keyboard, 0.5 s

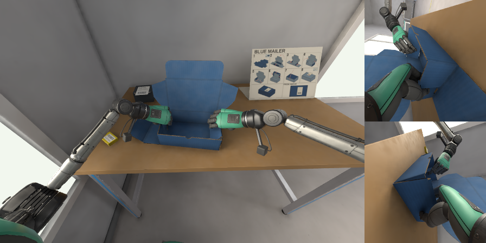R 147 376 402, -11 77 62, -98 -18 6, 20, tips 15 33 123, 20 70 125, 4 67 125, -12 63 121, -28 66 109. L -83 377 433, 11 79 61, -99 3 14, 0, tips 12 -40 124, 18 -53 125, 6 -45 63, -10 -43 56, -22 -42 50. Base. Camera 420, -2 65 76, 100 3 0

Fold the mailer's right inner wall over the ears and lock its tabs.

R> f3 s1 i5 q2 j2 x16 thumb 0 -3 2 index 0 1 0
